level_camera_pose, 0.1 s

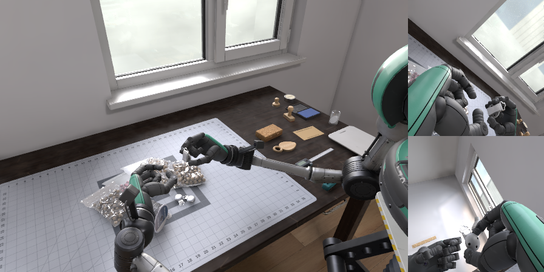R -48 443 556, -63 -6 -78, -56 -66 50, 12, tips 15 29 124, 15 67 125, 6 45 62, -10 43 56, -22 42 50. L -93 427 487, 63 9 77, 77 0 -63, 8, tips 18 -31 106, 18 -64 107, 6 -44 75, -10 -40 66, -21 -39 59. Camera 679, -1 56 83, 100 1 0
R488611389437494422444434550012t500500500i500500500m500500500r500500500l500500500 L477607372563509577577500437008t500500500i500500500m500500500r500500500l500500500

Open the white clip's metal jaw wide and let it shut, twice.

R488611389437493423444435551000t501515496i502485495r500499500l500500501 L480609379563510577578499437008t500501500r500501500
